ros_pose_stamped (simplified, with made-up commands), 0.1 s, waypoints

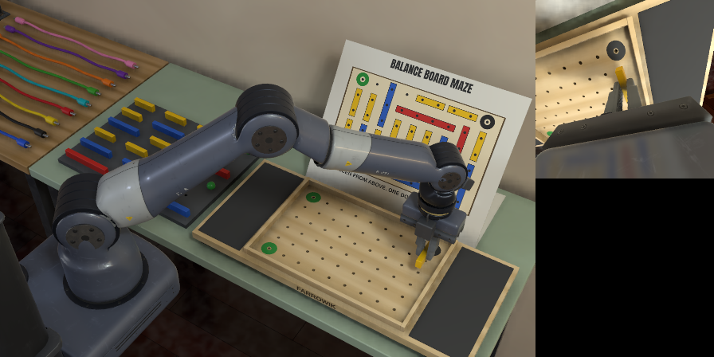R 455 -490 85, -1 1 -100, 1 -100 -1, 11. Base. Camera -458 -754 1130, 60 42 -68, 56 -83 -2
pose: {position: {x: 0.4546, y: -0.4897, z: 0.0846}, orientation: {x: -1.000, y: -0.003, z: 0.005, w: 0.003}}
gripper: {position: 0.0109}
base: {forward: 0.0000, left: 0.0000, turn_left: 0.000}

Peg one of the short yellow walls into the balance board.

pose: {position: {x: 0.4543, y: -0.4899, z: 0.0653}, orientation: {x: -1.000, y: 0.001, z: 0.006, w: 0.002}}
gripper: {position: 0.0000}
base: {forward: -0.0002, left: -0.0001, turn_left: 0.000}
